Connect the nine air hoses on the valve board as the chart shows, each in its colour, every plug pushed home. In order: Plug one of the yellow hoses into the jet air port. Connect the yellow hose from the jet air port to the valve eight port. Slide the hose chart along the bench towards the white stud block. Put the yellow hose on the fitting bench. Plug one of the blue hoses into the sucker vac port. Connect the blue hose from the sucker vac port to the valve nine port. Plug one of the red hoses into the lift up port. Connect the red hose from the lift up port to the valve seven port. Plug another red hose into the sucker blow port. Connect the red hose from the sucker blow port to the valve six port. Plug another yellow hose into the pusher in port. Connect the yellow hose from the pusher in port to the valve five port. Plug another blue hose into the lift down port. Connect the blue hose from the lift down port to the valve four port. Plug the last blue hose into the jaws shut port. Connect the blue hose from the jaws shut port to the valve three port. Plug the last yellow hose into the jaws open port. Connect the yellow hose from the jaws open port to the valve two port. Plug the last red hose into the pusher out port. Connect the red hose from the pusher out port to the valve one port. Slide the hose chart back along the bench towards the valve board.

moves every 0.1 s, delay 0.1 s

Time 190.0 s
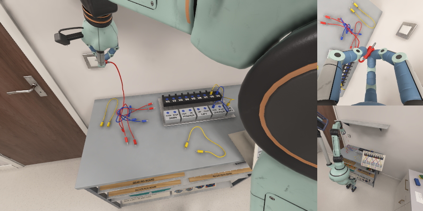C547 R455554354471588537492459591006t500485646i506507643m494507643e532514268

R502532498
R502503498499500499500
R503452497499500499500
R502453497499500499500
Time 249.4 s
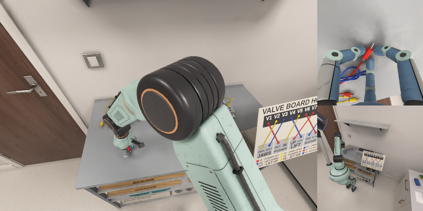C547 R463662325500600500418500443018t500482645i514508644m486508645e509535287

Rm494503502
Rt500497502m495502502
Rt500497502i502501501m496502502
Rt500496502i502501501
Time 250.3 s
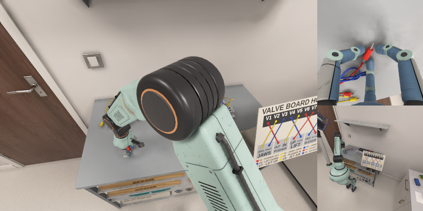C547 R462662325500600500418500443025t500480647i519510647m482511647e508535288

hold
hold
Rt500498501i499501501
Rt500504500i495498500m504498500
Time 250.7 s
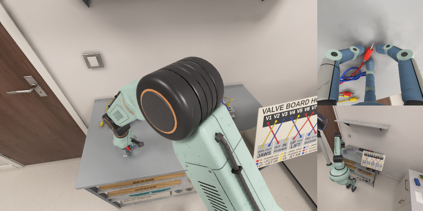C547 R462662326500600500418500443027t500478647i519510647m481511647e508536288

Rt500505500m505497500
Rt500506500i494498500
Rt500506500i495497500m505497500
Rt500501500i495497500m501499500
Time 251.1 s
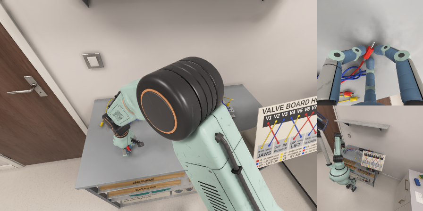C547 R462662326500600500418500443019t500483647i515508647m485509647e508536288

Rt500505498i495497497m506496497
Rt500512494i487492492m514491492
Rt500518491i481489487m521487487
Rt500519491i481488488m521487487
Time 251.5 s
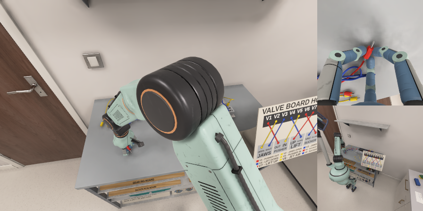C547 R462662326500600500418500443011t500484647i508507645m490508646e508536288

Ri486489490
Rm513489490
hold
hold
R499496499
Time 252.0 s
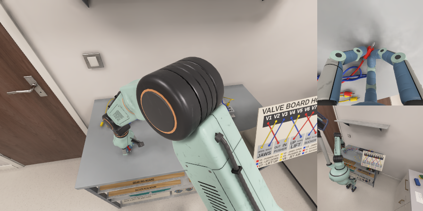C547 R462662326500600500418500443006t500485647i506506644m494507644e508536288

R499487500500502500500
R499471503500514500500
R499458506500528501500
R498453507499534501500
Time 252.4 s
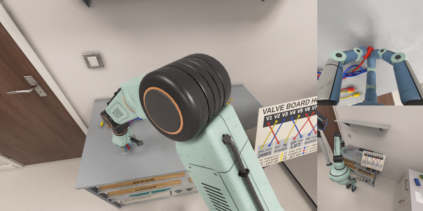C547 R462656326500600500413500450006t500485647i506507644m494507644e511533285

R498454507499535500500
R497453508499536499500
R497453509499536500500
R497455509499535500500
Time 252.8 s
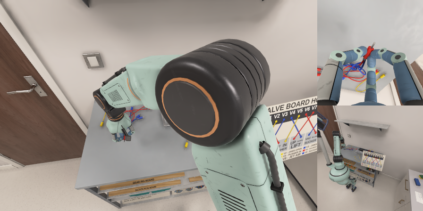C547 R461635330500600500400500500006t500485647i506507644m494507644e516526280

R497455509500535500500
R497454510500535500500
R497454510500535500500
R497455510501535503500
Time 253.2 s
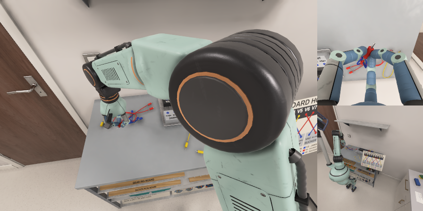C547 R460615334499600500414499551006t500485647i506507644m494507644e520523277

R497456510504532506500
R498456510507525508500
R497455509508517509500
R497455509508509508500
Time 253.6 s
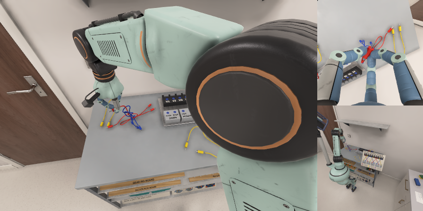C547 R458596338493599507446490584006t500485647i506507644m494507644e524519274

R497458509508503507500
R498474506505500504500
hold
hold
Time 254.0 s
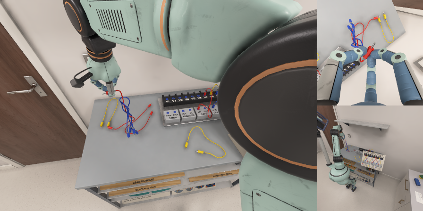C547 R457579342484597518455476586006t500485647i506507644m494507644e529516269

R500500500
hold
hold
hold
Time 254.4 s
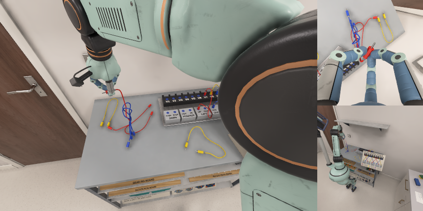C547 R457579342484597518455476586006t500485647i506507644m494507644e529516269

hold
hold
hold
R497531501501501501500
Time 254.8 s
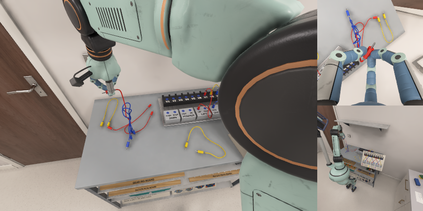C547 R457579342484597518454476586006t500485647i506507644m494507644e529516269

R494548501501502502500
R493496501501503503500
R494438501502503503500
R495468500502502503500
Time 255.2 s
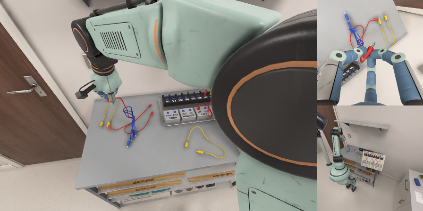C547 R455586343482596520458474587006t500485647i506507644m494507644e529516269

R494522501501503503500
R492493502501503503500
R493439501501503503500
R495468499501502503500
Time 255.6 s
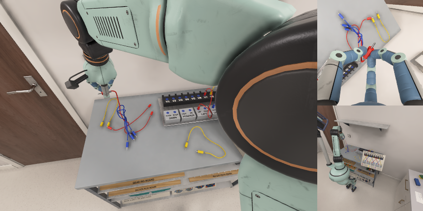C547 R452578343479595523462470588006t500485647i506507644m494507644e529516268

R494521500501502502500
R493491502501503502500
R494438501501503503500
R495468500501503503500
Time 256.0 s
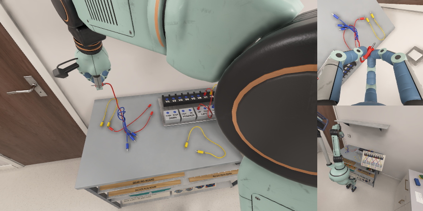C547 R449569344476594525467468589006t500485647i506507644m494507644e528516268

R494524500501503502500
R493501501501502502500
R494444501501502503500
R498434499
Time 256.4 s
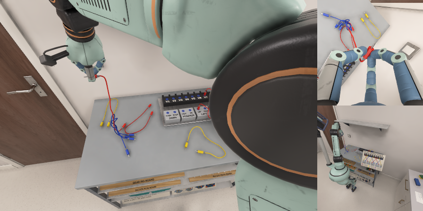C547 R446561344474592528472465589006t500485647i505507644m494507644e527516269

R499467499
R499493501
hold
hold
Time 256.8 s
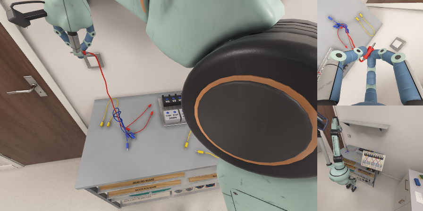C547 R445544344473592529474464590006t500485647i505507644m494507644e522519272

hold
hold
hold
hold
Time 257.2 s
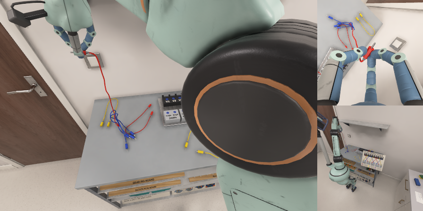C547 R445544345473592529473464589006t500485647i505507644m494507644e522519272

hold
hold
hold
hold
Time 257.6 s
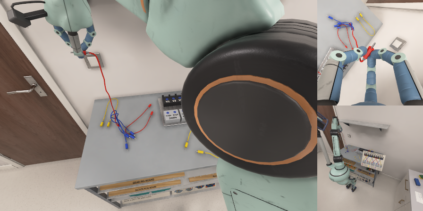C547 R445544345473592529473464589006t500485647i505507644m494507644e522519272

R500505499
R499532496501500501500
R499556492
R501517489501500502500
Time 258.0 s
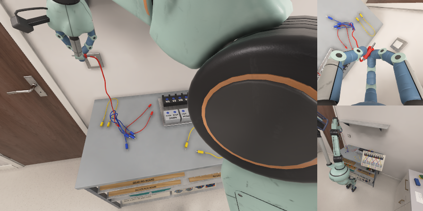C547 R445550344472592529474464589006t500485647i505507644m494507644e524517270

R501449489501500502500
R501450489501500502500
R500513489
R500535490500500501500
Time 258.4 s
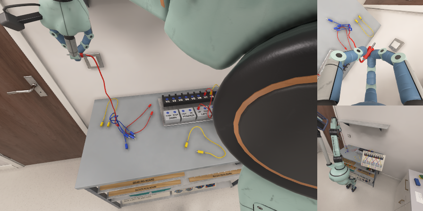C547 R445543339470590531475461589006t500485647i505507644m494507644e527515267

R501483489501500502500
R501436489501500502500
R500472490
R499535491500499501500
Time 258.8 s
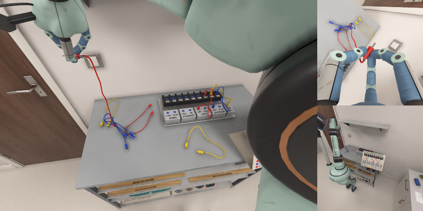C547 R445538335468589532476459588006t500485647i505507644m494507644e529514264

R500526490500499502500
R502465489501500502500
R501431490501500502500
R500454495
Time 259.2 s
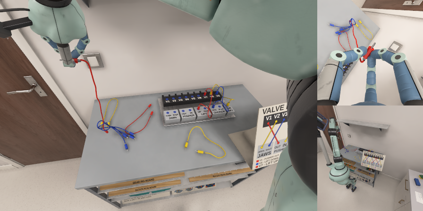C547 R445538331465588533476458588006t500485647i505507644m494507644e532512261

R499486499
R500499500
hold
hold
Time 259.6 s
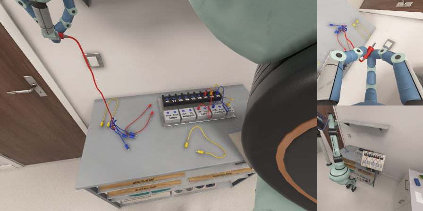C547 R445527329464588533476458588006t500485647i505507644m494507644e528513262

R500500501
hold
hold
hold
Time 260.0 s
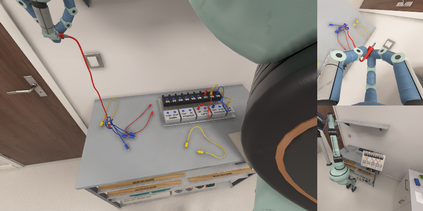C547 R445527329464588533476458588006t500485647i505507644m494507644e528513263

hold
R499531501
R498562502501500501500
R499539501502500502500
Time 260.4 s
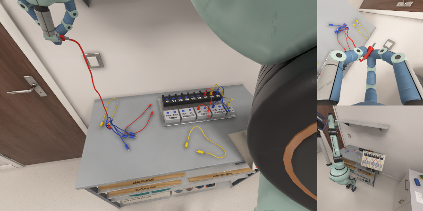C547 R445532330465588533476458587006t500485647i505507644m494507644e531512261

R500481500502500502500
R499444501
R499447502501500501500
R498494502501500501500
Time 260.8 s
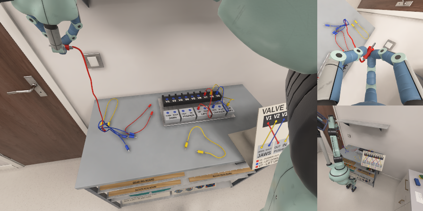C547 R444530330462586535477455586006t500485647i505507644m494507644e531512261

R499540502502500501500
R501544501502500502500
R500503500
R499461501501500501500
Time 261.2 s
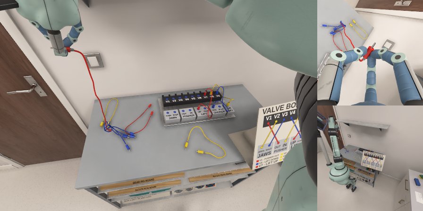C547 R444537331461584537478453585006t500485647i505507644m494507644e535511259

R498444502501500501500
R499450501
R500472500
R500492501
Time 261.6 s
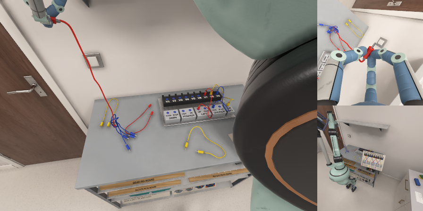C547 R443517332459583538479451585006t500485647i505507644m494507644e525515264

hold
R501500500
hold
hold
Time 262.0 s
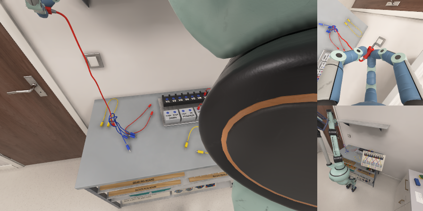C547 R443515332459583538479451585006t500485647i505507644m494507644e523516265

R500501499
hold
hold
hold
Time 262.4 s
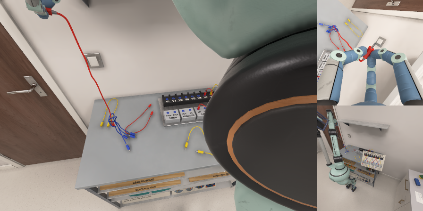C547 R443516332460583538479451585006t500485647i505507644m494507644e524516265

hold
R499523501
R499546501
R501556499501500501500
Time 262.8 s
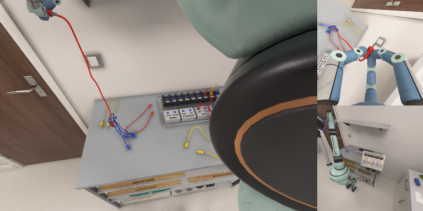C547 R443519332460583538479451585006t500485647i505507644m494507644e527514263

R500557499
R499557500
R499532500
R501485500
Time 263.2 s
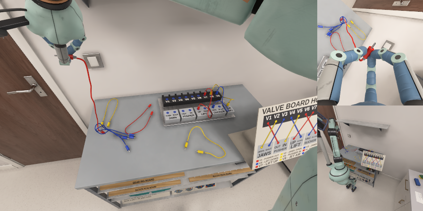C547 R443544332459582539480450584006t500485647i505507644m494507644e538510257

R501451500
R500443500
R499443500500500500500
R499454500
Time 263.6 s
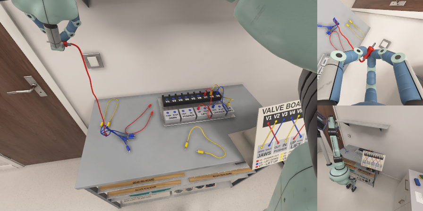C547 R443529332459583538480450584006t500485647i505507644m494507644e533511260

R499495501
R499537501
R501555500
R501558499501500501500
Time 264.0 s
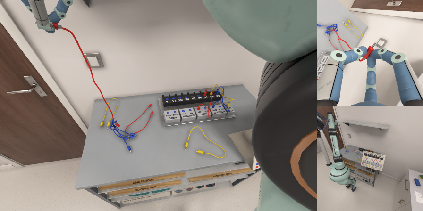C547 R443526332459583538480450584006t500485647i505507644m494507644e531512261

R499557500
R500523500
R500476500
R501447500
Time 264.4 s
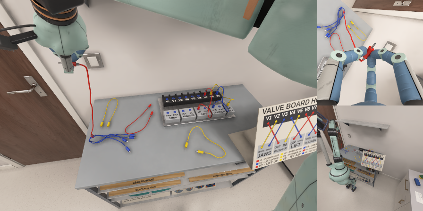C547 R443545332458582539480449584006t500485647i505507644m494507644e538510257

R500442500500500500500
R499441500
R499464500
R499510501
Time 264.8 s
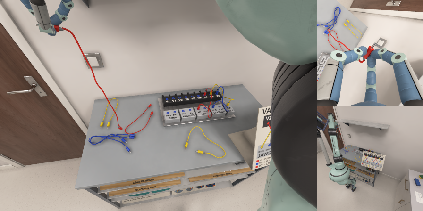C547 R442521332458582539480449584006t500485647i505507644m494507644e529513262

R499545501
R501556500501500501500
R500558500
R499551500
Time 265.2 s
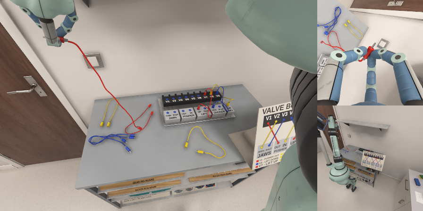C547 R442533333458581540480449584006t500485647i505507644m494507644e535511259

R500509500
R501465500
R501443499
R499442500500500500500
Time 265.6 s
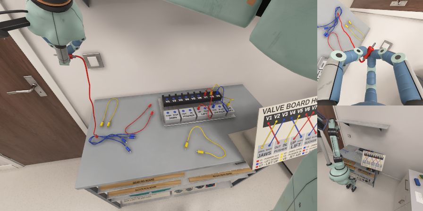C547 R442538333457581540481448583006t500485647i505507644m494507644e537510258

R499442501
R500460501
R500483500
hold
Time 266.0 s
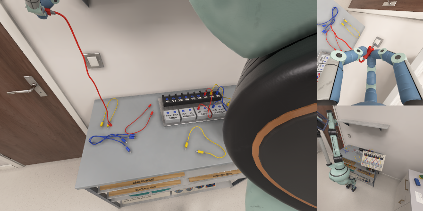C547 R442515333457581540481449584006t500485647i505507644m494507644e525515264

hold
hold
hold
hold
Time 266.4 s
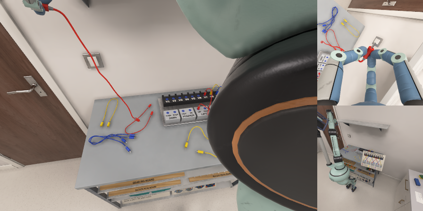C547 R442514333457581540481449584006t500485647i505507644m494507644e524515265

R500500500
hold
hold
hold
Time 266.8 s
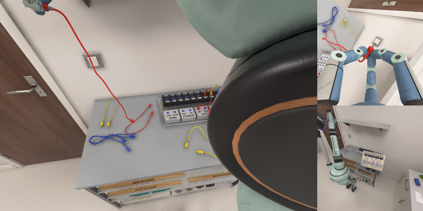C547 R442514333457581540481448584006t500485647i505507644m494507644e524515265

hold
hold
hold
hold
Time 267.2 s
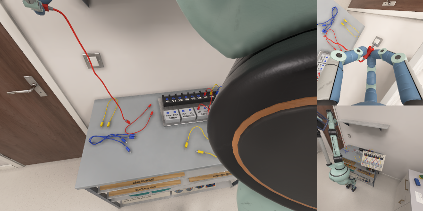C547 R442514333457581540481448584006t500485647i505507644m494507644e524515265

hold
hold
hold
hold
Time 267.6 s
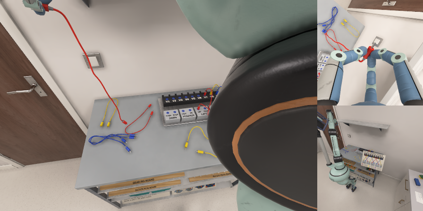C547 R442514333457581540481448584006t500485647i505507644m494507644e524515265

hold
hold
hold
hold
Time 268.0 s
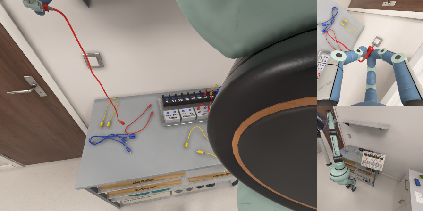C547 R442514333457581540481448584006t500485647i505507644m494507644e524515265

hold
hold
hold
hold
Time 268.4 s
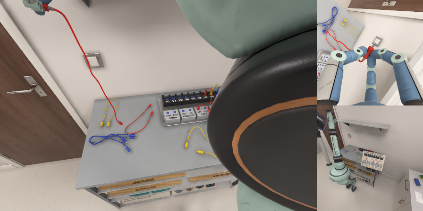C547 R442514333457581540481448584006t500485647i505507644m494507644e524515265

hold
hold
hold
hold
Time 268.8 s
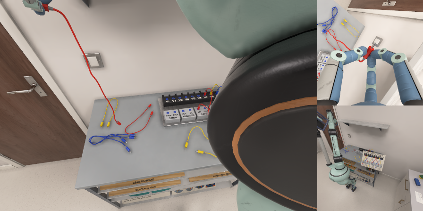C547 R442514333457581540481448584006t500485647i505507644m494507644e524515265

hold
hold
hold
hold
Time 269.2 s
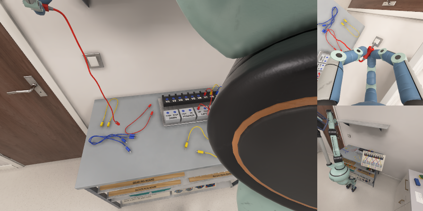C547 R442514333457581540481448584006t500485647i505507644m494507644e524515265

hold
hold
hold
hold
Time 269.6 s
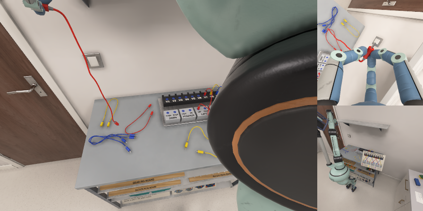C547 R442514333457581540481448584006t500485647i505507644m494507644e524515265

hold
hold
hold
hold
